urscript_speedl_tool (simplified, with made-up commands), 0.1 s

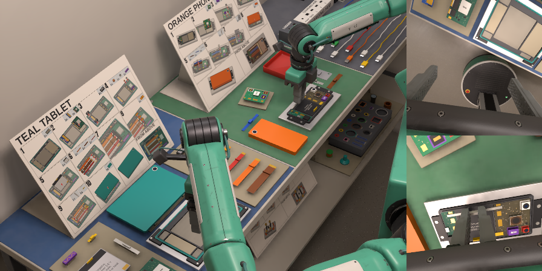R 237 1277 1608, -1 100 1, 58 0 82, 13. L -39 1091 999, 0 100 0, 34 0 94, 110. Base. Camera 1318, -3 66 75, 100 4 0

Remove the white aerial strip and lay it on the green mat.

right: speedl(in_tool([0.080, -0.003, -0.057, 0.00, 0.00, 0.00]), a=5)
right: rq_move(255)
left: speedl(in_tool([-0.004, 0.000, -0.002, 0.00, 0.00, 0.00]), a=5)
left: rq_move(0)
set_base([0.000, 0.000, 0.00])
